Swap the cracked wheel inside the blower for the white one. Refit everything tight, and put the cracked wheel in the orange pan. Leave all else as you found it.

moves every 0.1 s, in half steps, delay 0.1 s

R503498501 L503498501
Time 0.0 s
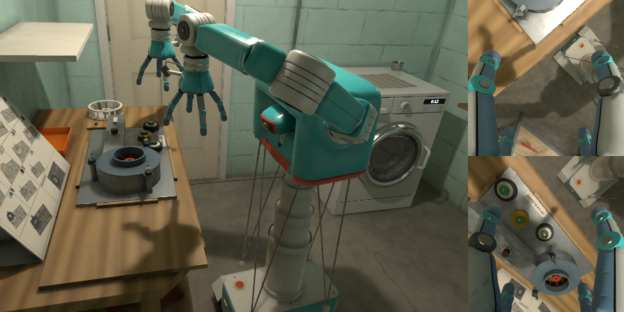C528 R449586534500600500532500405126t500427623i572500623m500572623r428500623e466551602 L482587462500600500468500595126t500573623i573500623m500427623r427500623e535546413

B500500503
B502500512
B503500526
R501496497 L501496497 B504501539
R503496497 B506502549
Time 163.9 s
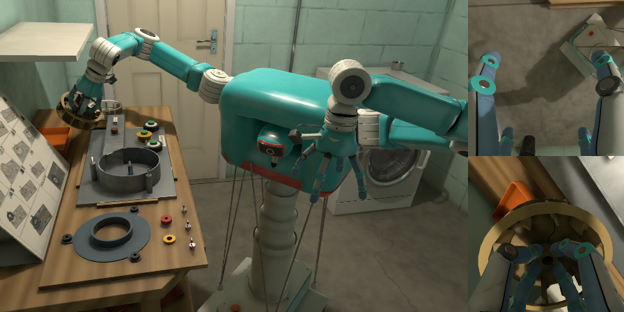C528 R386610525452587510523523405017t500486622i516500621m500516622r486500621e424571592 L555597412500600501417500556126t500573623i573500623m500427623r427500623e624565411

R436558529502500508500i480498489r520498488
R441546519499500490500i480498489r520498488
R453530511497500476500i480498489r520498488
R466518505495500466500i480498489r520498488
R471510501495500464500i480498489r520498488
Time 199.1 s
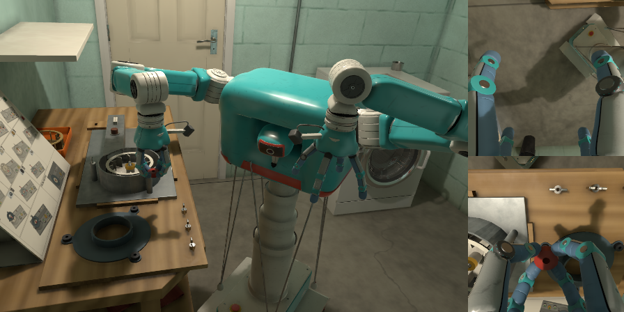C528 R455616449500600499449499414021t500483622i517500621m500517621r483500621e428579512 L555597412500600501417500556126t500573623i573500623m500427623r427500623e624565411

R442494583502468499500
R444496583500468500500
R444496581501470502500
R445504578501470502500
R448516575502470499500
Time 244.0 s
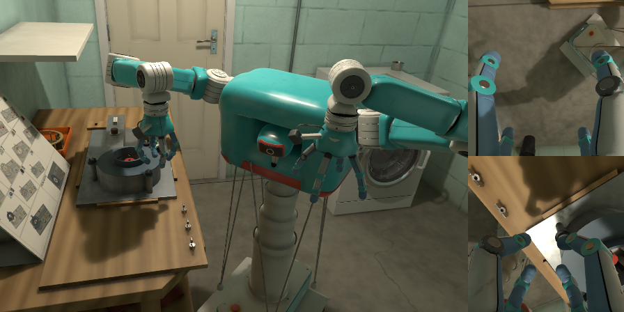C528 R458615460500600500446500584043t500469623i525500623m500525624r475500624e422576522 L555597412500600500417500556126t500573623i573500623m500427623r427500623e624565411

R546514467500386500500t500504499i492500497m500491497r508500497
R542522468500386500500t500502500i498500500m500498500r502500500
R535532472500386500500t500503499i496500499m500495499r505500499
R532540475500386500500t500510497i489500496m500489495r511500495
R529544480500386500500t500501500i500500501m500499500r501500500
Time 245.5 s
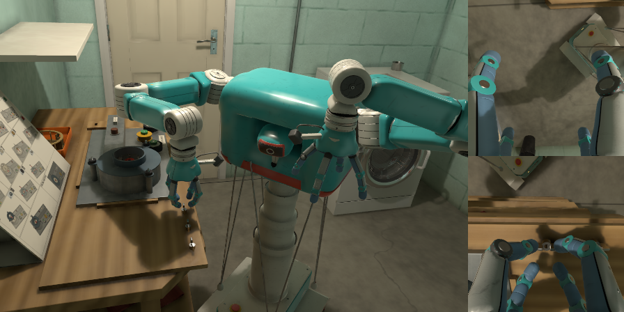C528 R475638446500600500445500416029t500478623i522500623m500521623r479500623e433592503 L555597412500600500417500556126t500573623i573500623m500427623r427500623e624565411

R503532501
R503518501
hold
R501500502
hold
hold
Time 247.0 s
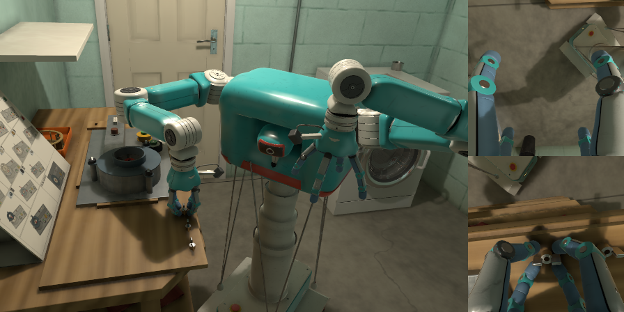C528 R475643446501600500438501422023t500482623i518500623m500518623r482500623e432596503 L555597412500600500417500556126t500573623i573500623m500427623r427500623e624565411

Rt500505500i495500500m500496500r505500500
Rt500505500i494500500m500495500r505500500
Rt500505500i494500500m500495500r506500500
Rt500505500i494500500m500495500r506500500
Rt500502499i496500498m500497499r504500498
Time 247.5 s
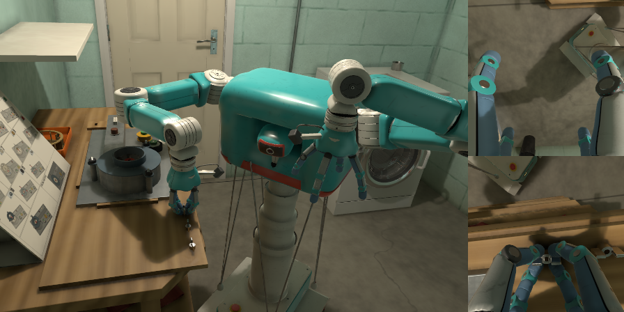C528 R475643446501600500438500422012t500488623i513500624m500514623r487500624e432596503 L555597412500600500417500556126t500573623i573500623m500427623r427500623e624565411

Rt500505496i491500494m500492495r509500494
Ri490500494m500491495r510500494
Rm500492495r509500495
R501486502i491500496r508500496
R501474502
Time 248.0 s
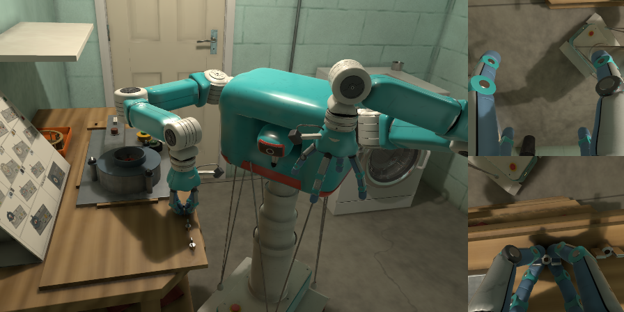C528 R475644446501600500438501422010t500489622i511500623m500512623r488500623e432596503 L555597412500600500417500556126t500573623i573500623m500427623r427500623e624565411

R497458503499492503500
R494446506501480502500
R487436511500472500500
R478434515500468500500
R472434519500466500500e484460522
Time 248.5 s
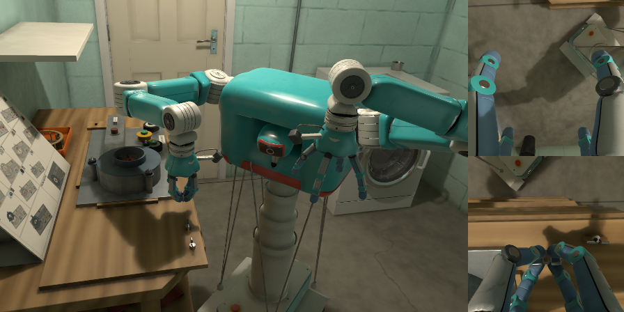C528 R474632447500600500448500414010t500489622i511500624m500512622r488500623e432590504 L555597412500600501417500556126t500573623i573500623m500427623r427500623e624565411

R469436522500464500500e484448530
R464442526500464500500e482452535
R457448530501466502500e479462540
R451456532500466500500e478464545
R448468535500466500500e475480548
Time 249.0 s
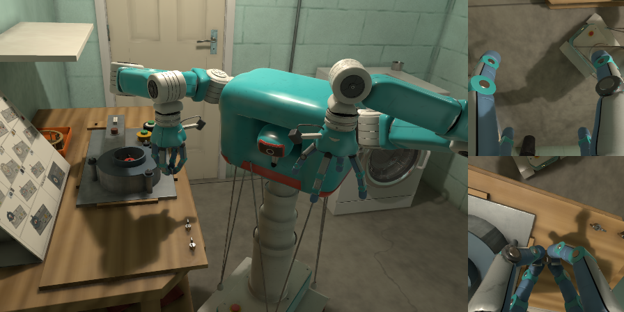C528 R464616453500600500479500402010t500489622i511500624m500512622r488500623e427578513 L555597412500600500417500556126t500573623i573500623m500427623r427500623e624565411

R444474536500466500500e473494548
R443480539501466502500e473502548
R459504530501472502500e480508536
R478530515500480500500e486516521
R494530506500490500500
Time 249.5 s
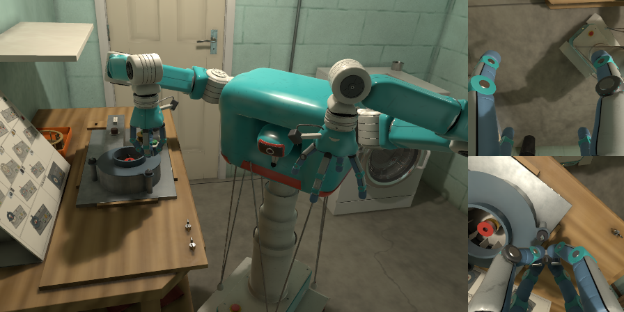C528 R451612463500600500510500400010t500489622i511500624m500512622r488500623e421576525 L555597413500600500417500556126t500573623i573500623m500427623r427500623e624565411

R499510503
hold
hold
R503508501
R504516501
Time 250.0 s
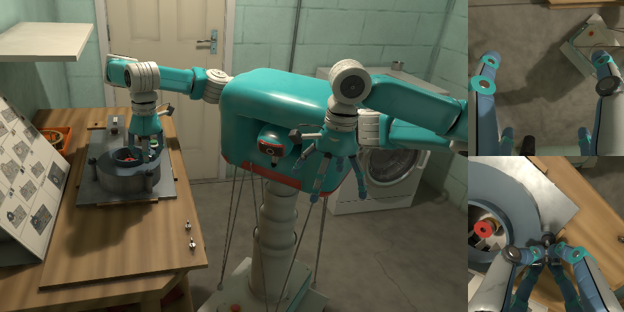C528 R450616463500600500514500401010t500489622i511500624m500512622r488500623e420578527 L555597412500600500417500556126t500573623i573500623m500427623r427500623e624565411

R504520501t500504498i491500495m500493497
R503518501
R501512502
hold
hold
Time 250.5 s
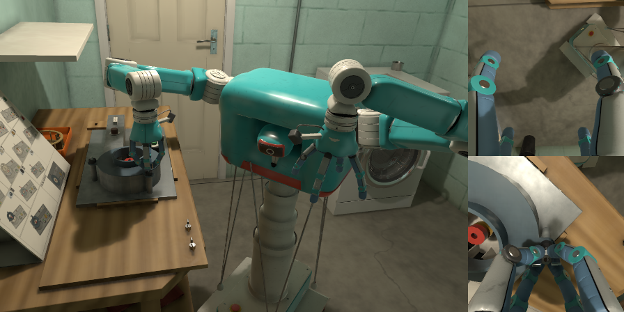C528 R450621463500600500514500401010t500489622i511500623m500513623r488500623e419581526 L555597412500600500417500556126t500573623i573500623m500427623r427500623e624565411

hold
R501500502
R501506502
hold
R503500501
hold
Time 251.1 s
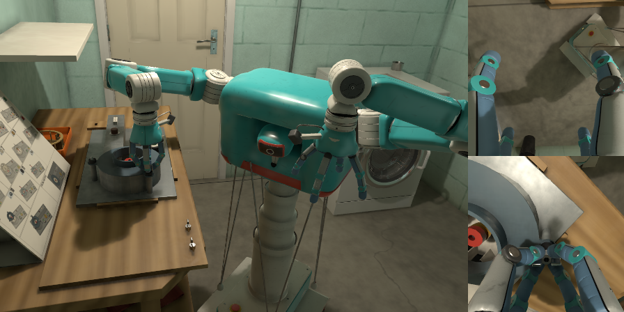C528 R450622463500600500514500401010t500489622i511500623m500513623r488500623e419581527 L555597412500600500417500556126t500573623i573500623m500427623r427500623e624565411

hold
R501500502
R501502502502506499500
R501500502502546499500
R503498501500590500500
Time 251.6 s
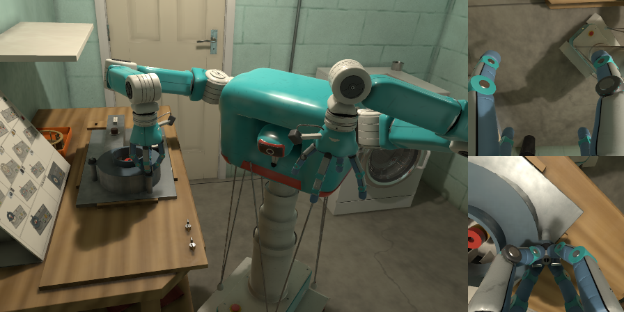C528 R450623463500600501508501400010t500489622i511500623m500513623r488500623e419582526 L555597412500600500417500556126t500573623i573500623m500427623r427500623e624565411

R503498501500610500500
R503498501500614500500
R503498501500614500500e503486501
R503498501500616500500
R503498501500614500500
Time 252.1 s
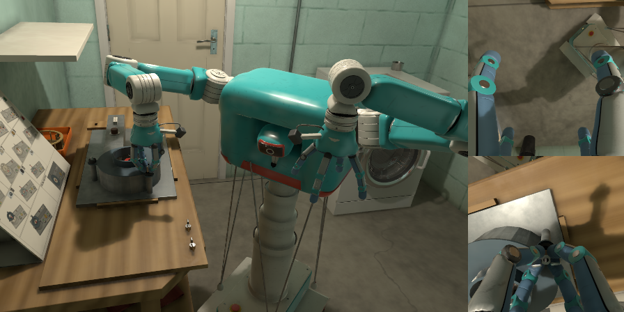C528 R450623463500600500419500441010t500489622i511500623m500512623r488500623e419579527 L555597412500600500417500556126t500573623i573500623m500427623r427500623e624565411

R503500501500616500500
R503498501500616500500e503484503
R503498501500614500500
R503498501500614500500
R501498502500614500500
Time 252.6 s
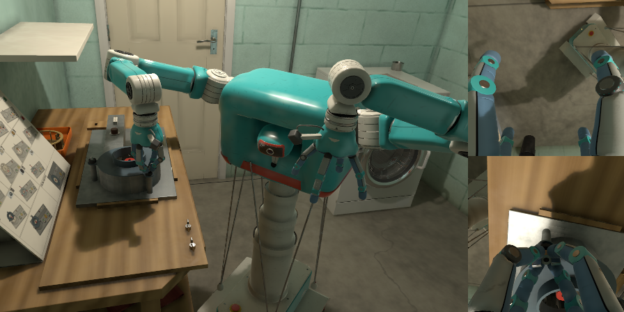C528 R450623463500600501410500544010t500489622i511500623m500512623r488500623e420575527 L555598412500600501417500556126t500573623i573500623m500427623r427500623e624565411

R500498500500614500500
R500500500500616500500e504484501
R500498500500614500500i491499496r509499496
R501498502501614502500
R501500502501616502500i491499496r509499496
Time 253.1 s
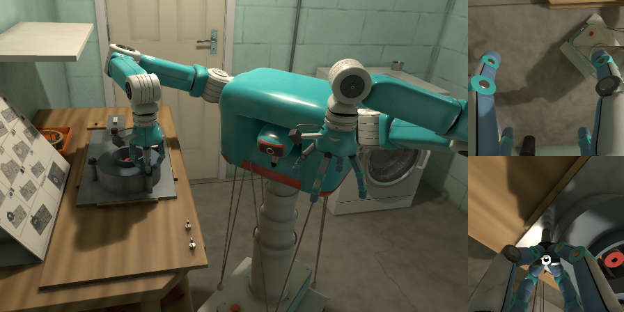C528 R450623463501600501494499600010t500489622i511500623m500512623r488500623e421572528 L555597412500600500417500556126t500573623i573500623m500427623r427500623e624565411

R500498500498616501500i491499496r509499496
R501498502498614501500i491499495r509499495e505484503
R499500503500614500500i491499495r509499495
R499500503500614500500i491499495r509499495
R501498502500616500500i491499496r509499496
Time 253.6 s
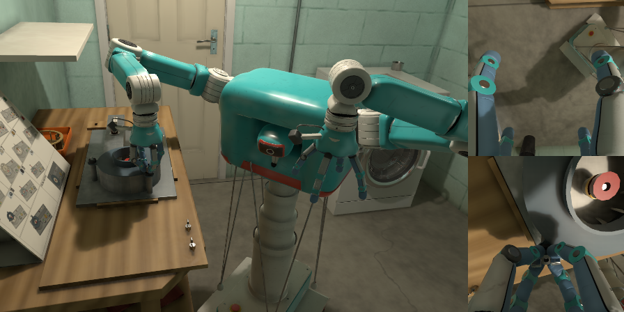C528 R450623463500600500579500561010t500489622i511500623m500512623r488500623e422568529 L555598412500600500417500556126t500573623i573500623m500427623r427500623e624565411

R499498503500616500500i491499496r509499496e507480502
R499500503500614500500i492499496r509499496
R499500503500614500500i491498496r509498496
R499498503500608500500i491498496r509498496
R499498503500568500500i491498496r509498496
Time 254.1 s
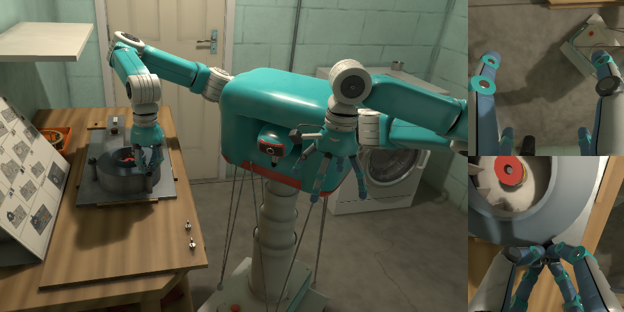C528 R450623463500600500592500460010t500489622i511500623m500512623r488500623e423564529 L555597412500600500417500556126t500573623i573500623m500427623r427500623e624565411

Ri491498495r509498495
Ri491498495r509498495
Ri491498495r509498495
R499494503t500503499i493499497m500495498r507499497
R501472502501500502500t500501499i498500499m500498499r502500499
R501450502501492502500t500499500i501500500m500501500r499500500
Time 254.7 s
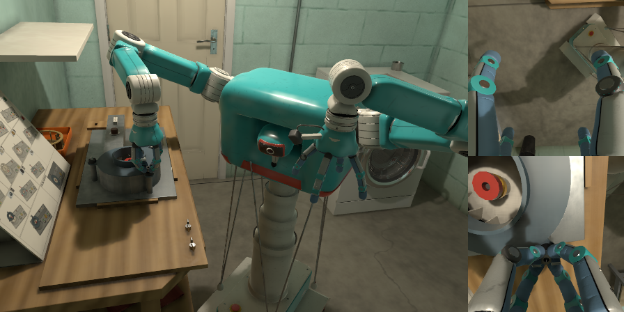C528 R450623463501600500576500435010t500489623i511500623m500512623r488500623e424563529 L555598412500600501417500556126t500573623i573500623m500427623r427500623e624565411

R501456502500450500500t500498500i502500500m500502500r498500500
R503482501500408500500t500497501i504500501m500503501
R500498500500388500500i503500500e495514497
R500498500500384500500t500498500i502500500
R503496501500382500500m500501500r499500500
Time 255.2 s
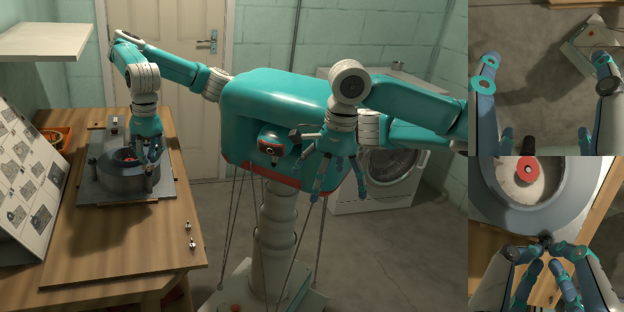C528 R450616463500600500597500475013t500487623i513500623m500513623r487500623e424563529 L555597412500600500417500556126t500573623i573500623m500427623r427500623e624565411

R503496503500382500500t500499500
R501498502500384500500
R501498502500384500500
R503498501500384500500e497512497
R503498501500382500500
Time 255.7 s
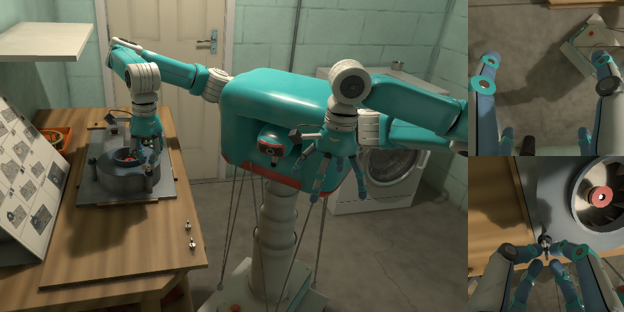C528 R450616463500600501558499581015t500486623i515500623m500514623r485500623e422568529 L555597412500600500417500556126t500573623i573500623m500427623r427500623e624565411

R503496501500382500500
R501498502500384500500
R500498500500384500500
R501498502500382500500e497508499
R501496502500384500500
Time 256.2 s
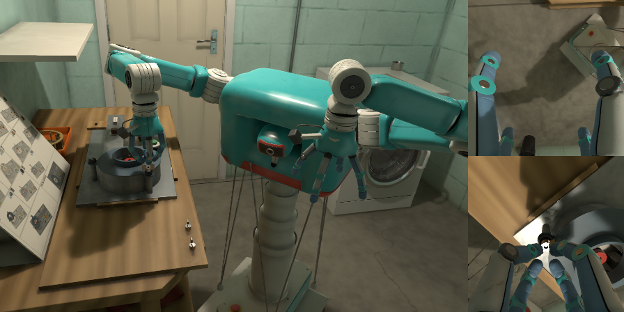C528 R450617463500600501465499593015t500486623i515500623m500514623r485500623e421572527 L555597412500600500417500556126t500573623i573500623m500427623r427500623e624565411

R501496502500384500500
R501498502500382500500
R501498502500382500500
R503498501499384498500
R503496501500384500500
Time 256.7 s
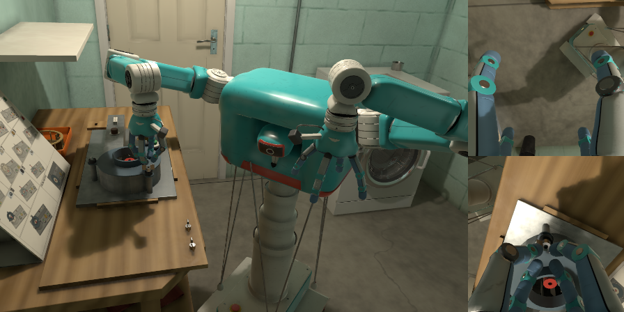C528 R450617463500600501400500500015t500486623i515500623m500514623r485500623e420575527 L555598412500600500417500556126t500573623i573500623m500427623r427500623e624565411

R501498502500384500500
R501500502500390500500e499506498
R501516502500432500500
R501528502500484500500
R501522502500544500500
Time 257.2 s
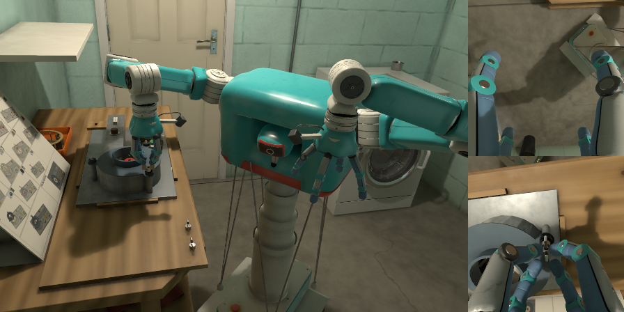C528 R450618463500600500441500419015t500486623i515500623m500514623r485500623e420579526 L555597412500600500417500556126t500573623i573500623m500427623r427500623e624565411

R500506500500592500500
R503498501500612500500
R501498502500616500500
R501498502500618500500
R501498502500618500500
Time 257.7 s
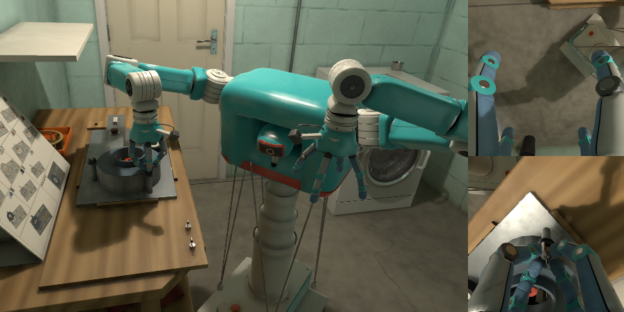C528 R450621463500600501402500483016t500485623i515500623m500515623r485500623e420579526 L555597412500600500417500556126t500573623i573500623m500427623r427500623e624565411

R501498502500618500500e502484506
R501498502500616500500t500500501
R501496502500616500500
R501496502500618500500
R501498502501618502500
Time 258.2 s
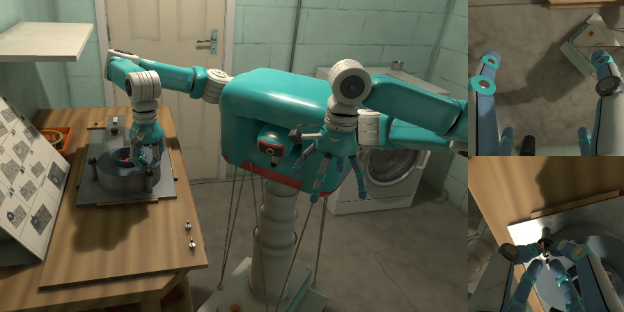C528 R450621463500600501439500580017t500485624i515500623m500515623r485500623e420575527 L555597412500600500417500556126t500573623i573500623m500427623r427500623e624565411

R501498502501618502500m500499500e505480503
R501498502500618500500t500501499
R501498502500616500500
R501498502500616500500m500499500
R501498502500618500500
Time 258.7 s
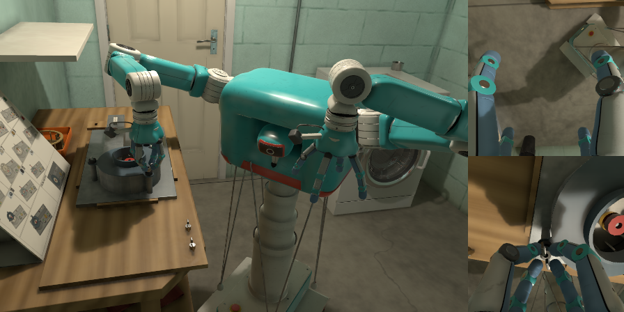C528 R450621463500600501543499590016t500485624i515500623m500515623r485500623e421571528 L555597412500600500417500556126t500573623i573500623m500427623r427500623e624565411

R501496502500618500500
R501496502501618502500e507480502
R501498502501618502500t500501499
R501496502500618500500
R501494502498616501500
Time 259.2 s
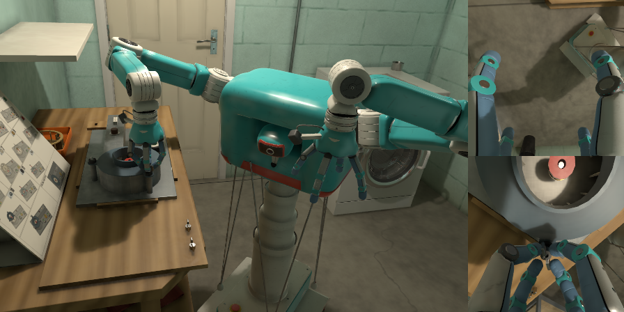C528 R450621463500600501599500514017t500485623i515500623m500515624r485500623e422567529 L555598412500600501417500556126t500573623i573500623m500427623r427500623e624565411

R501492502498608501500
R501492502500568500500m500498499
R501494502500526500500
Rt500501500
hold
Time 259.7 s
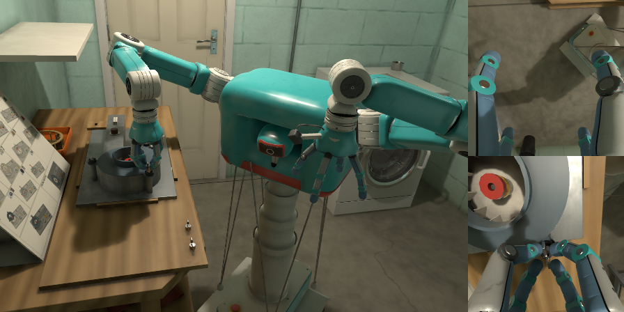C528 R450621463500600500576500435017t500485623i515500623m500516624r485500623e423564529 L555597412500600500417500556126t500573623i573500623m500427623r427500623e624565411

R502494499m500497499
R502482499
R501470502500492500500
R501474502500450500500m500498499e503494501
R501490502500406500500m500501500e497506499
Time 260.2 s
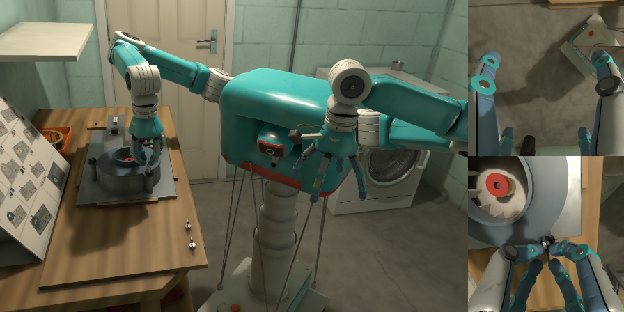C528 R450617463500600500580500440014t500486623i515500623m500513623r485500623e424563529 L555597412500600500417500556126t500573623i573500623m500427623r427500623e624565411

R503498501500384500500e494516495
R503498501500380500500t500499500
R501498502500380500500
R501498502500380500500
R501498502500382500500
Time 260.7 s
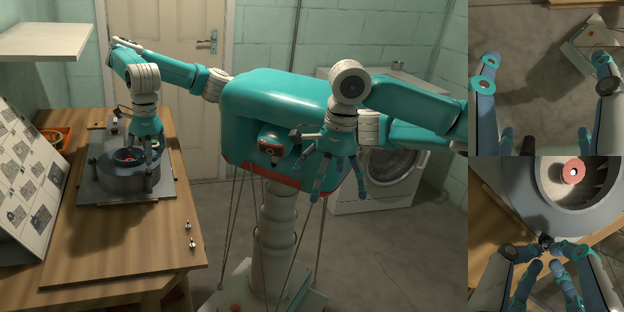C528 R450617463500600500595500532016t500485623i515500623m500514623r485500623e422567529 L555597412500600500417500556126t500573623i573500623m500427623r427500623e624565411

R501496502500380500500e497508499
R503496501500380500500
R503496501500380500500
R501498502500380500500
R500498500498380501500
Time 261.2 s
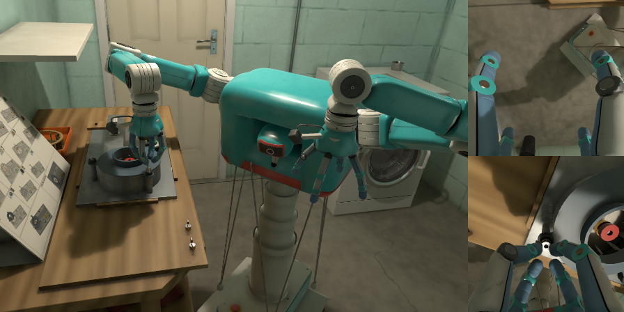C528 R450617463500600501502499600016t500485623i515500623m500514623r485500623e421570528 L555597412500600500417500556126t500573623i573500623m500427623r427500623e624565411

R501498502498380501500
R501498502500378500500
R501498502500380500500
R503498501500380500500e499510496
R503496501500380500500
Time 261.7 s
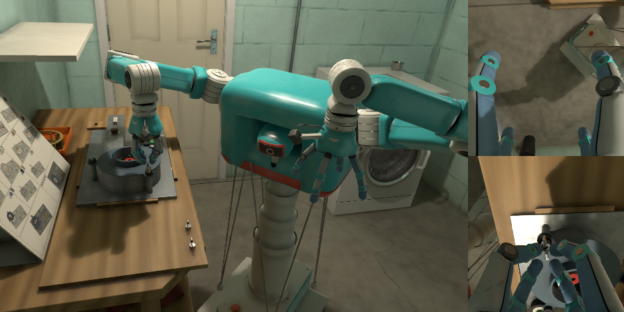C528 R450617463500600500417500555016t500485623i515500623m500514623r485500623e420575527 L555597412500600500417500556126t500573623i573500623m500427623r427500623e624565411

R501496502500380500500
R501498502500380500500
R501498502500380500500
R501498502500380500500
R501500502500388500500e499506498
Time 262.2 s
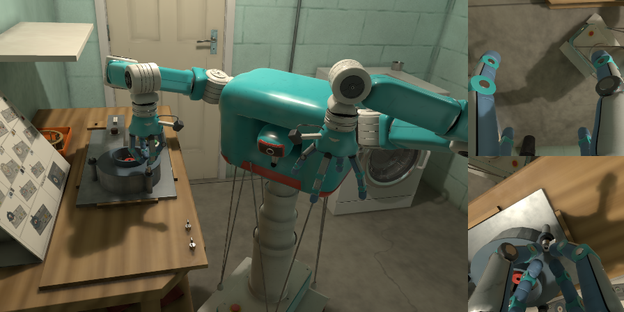C528 R450617463500600501414500449016t500485623i515500623m500514623r485500623e420579526 L555597412500600500417500556126t500573623i573500623m500427623r427500623e624565411

R501516502500430500500
R503528501500482500500
R503522501500546500500
R501506502500594500500
R501498502500616500500
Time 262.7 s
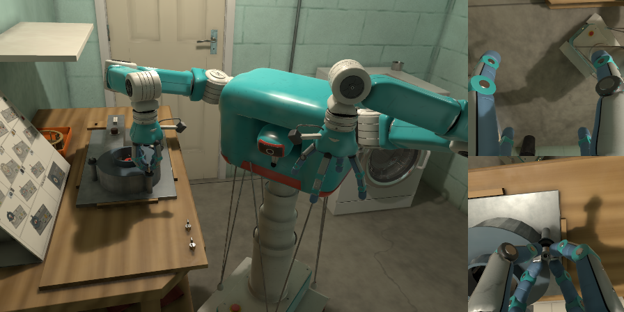C528 R450621463500600501432501426016t500485623i515500623m500514623r485500623e419582526 L555598412500600501417500556126t500573623i573500623m500427623r427500623e624565411

R501498502500620500500
R501498502500620500500
R501498502500620500500
R501498502500620500500i499500500e502482506
R501496502500622500500
